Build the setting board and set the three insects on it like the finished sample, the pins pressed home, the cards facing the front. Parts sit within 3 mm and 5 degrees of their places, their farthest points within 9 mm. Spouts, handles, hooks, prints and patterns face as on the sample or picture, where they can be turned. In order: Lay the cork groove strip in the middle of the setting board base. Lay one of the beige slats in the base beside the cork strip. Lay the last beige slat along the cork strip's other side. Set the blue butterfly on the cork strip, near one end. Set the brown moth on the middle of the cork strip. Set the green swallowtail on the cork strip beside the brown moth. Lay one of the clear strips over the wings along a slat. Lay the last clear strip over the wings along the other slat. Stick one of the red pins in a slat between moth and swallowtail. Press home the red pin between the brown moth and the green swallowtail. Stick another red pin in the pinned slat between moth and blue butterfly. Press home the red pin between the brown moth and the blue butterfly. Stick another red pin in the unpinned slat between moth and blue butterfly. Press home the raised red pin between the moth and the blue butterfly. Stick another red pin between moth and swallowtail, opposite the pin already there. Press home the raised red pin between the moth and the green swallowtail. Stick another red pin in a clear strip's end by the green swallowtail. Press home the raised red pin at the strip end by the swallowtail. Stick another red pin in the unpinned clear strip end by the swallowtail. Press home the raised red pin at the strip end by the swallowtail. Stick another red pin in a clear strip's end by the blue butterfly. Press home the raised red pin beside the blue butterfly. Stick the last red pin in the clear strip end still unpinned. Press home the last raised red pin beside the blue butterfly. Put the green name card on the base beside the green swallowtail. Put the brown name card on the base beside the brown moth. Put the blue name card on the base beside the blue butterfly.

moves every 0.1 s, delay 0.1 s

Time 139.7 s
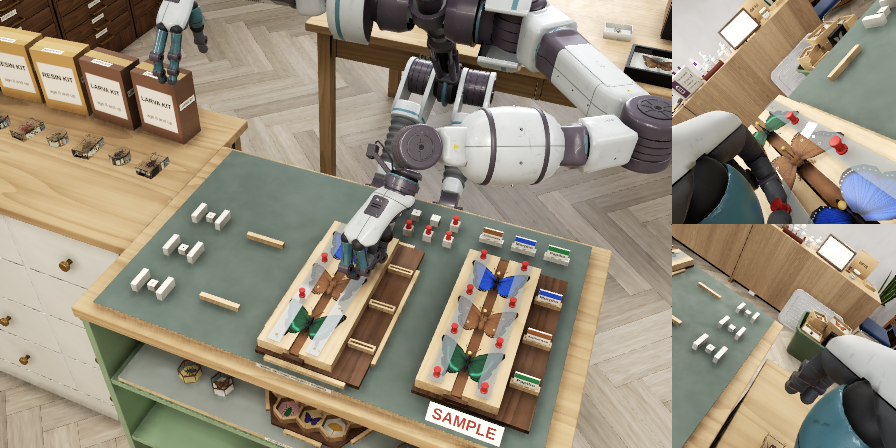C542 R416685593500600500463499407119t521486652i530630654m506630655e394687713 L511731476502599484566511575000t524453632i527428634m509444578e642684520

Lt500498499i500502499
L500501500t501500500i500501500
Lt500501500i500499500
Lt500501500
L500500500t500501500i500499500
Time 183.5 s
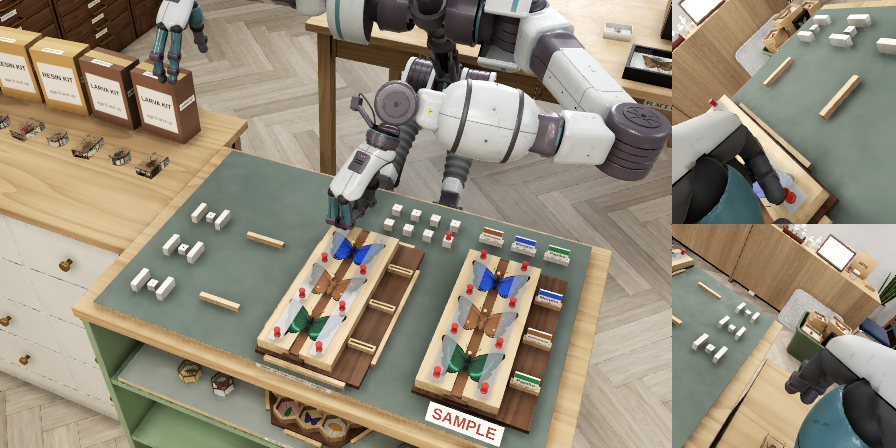C542 R416685593500600500463499407119t521486652i530630654m506630655e394687713 L506728510508600502566493575005t524461633i527425633m509446592e634687517

Li499496504
hold
Li498495505
L501508500
L502503500i498494506
L504498500501501499500
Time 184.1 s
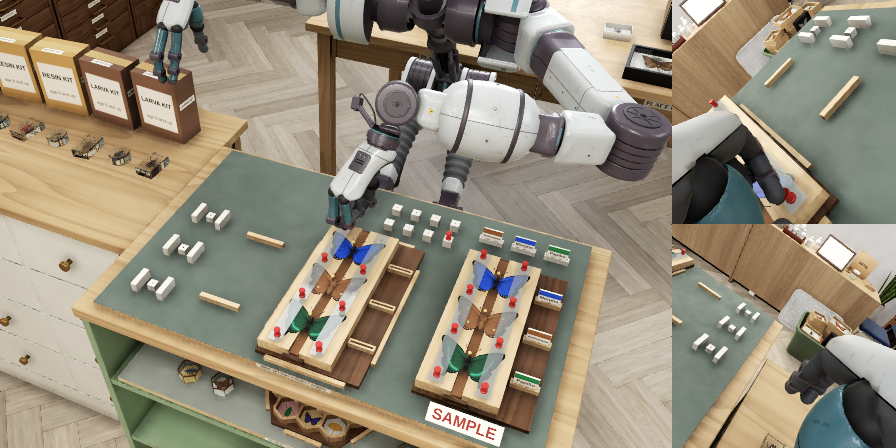C542 R416685593500600500463499407119t521486652i530630654m506630655e394687713 L506728510508600502566493575006t524461633i526423635m509446592e635687517

L512497498499503499500i498494505
L522497496497505500500e526496508
L535497495495506501500i500499500e539497513
L545496495495507501500i501503497e552499519
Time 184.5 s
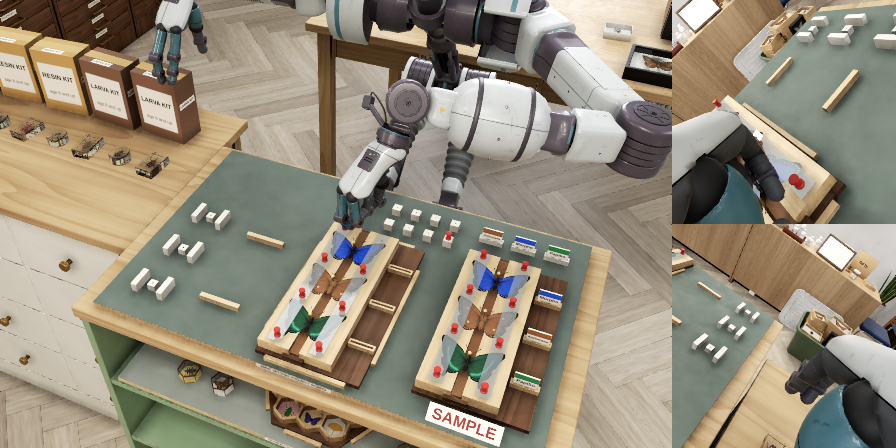C542 R416685592500600500463499407119t521486652i530630654m506630655e394687713 L514726508508600498571496571009t524461633i525418639m509446592e644686520

L552499495495507501500i501504496m500500501e559502525
L555499493495507501500e560501530
L556503493495507501500e561502535
L554505493495507501500e558502538
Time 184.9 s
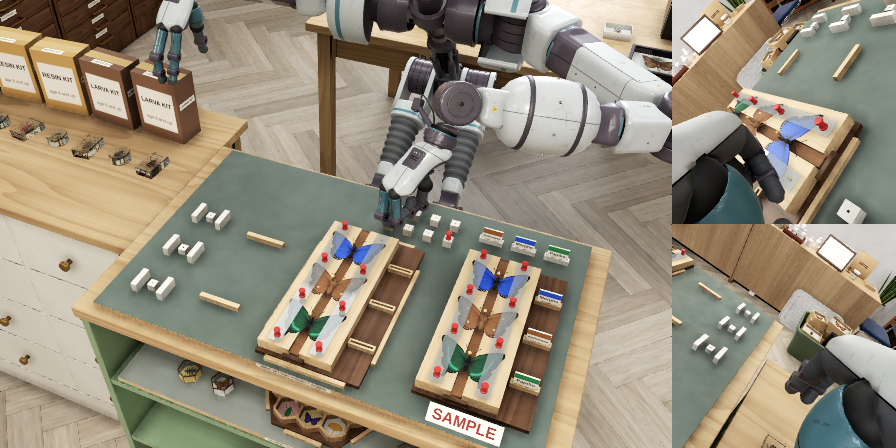C542 R416685593500600499463499407119t521486652i530630654m506630655e394687713 L536726505505599489578502563007t524461633i526422635m509446593e669687532

L547507495495507501500
L538511496495507501500
L525514497496506501500
L514517498497504500500
